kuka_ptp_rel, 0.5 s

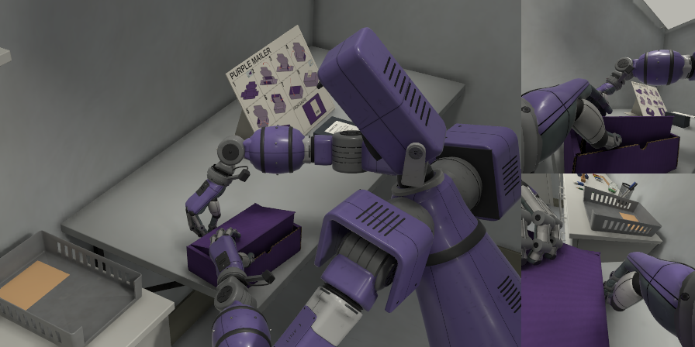R joints 105 7 -75 44 93 -64 -27, 624 42 56, -21 0 -98, 48 87 -11, 0, tips 13 45 121, 23 51 126, 3 51 126, -12 51 122. L joints 38 52 -36 117 -5 1 92, 489 72 108, 30 -83 -47, -81 4 -59, 42, tips 16 -15 125, 21 -71 125, 5 -73 125, -12 -80 122. Torso joints 375. Base. Camera -507 1188 1273, 54 -64 -54, -77 -64 0

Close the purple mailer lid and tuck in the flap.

R: PTP_REL {A1 0.00, A2 0.05, A3 -0.01, A4 0.10, A5 -0.02, A6 0.01, A7 0.06}
R: SET_thumb({thumb_x -0.1, thumb_y -1.7, thumb_z 1.4})
L: PTP_REL {A1 10.75, A2 7.31, A3 -12.24, A4 2.91, A5 9.53, A6 -7.45, A7 5.76}
L: GRIP(58.1)
L: SET_thumb({thumb_x -0.3, thumb_y 7.9, thumb_z -0.2})
L: SET_index({index_x 0.0, index_y -9.1, index_z 0.5})
L: SET_middle({middle_x -0.2, middle_y -8.7, middle_z -0.3})
L: SET_ring({ring_x 0.0, ring_y -6.8, ring_z -0.2})
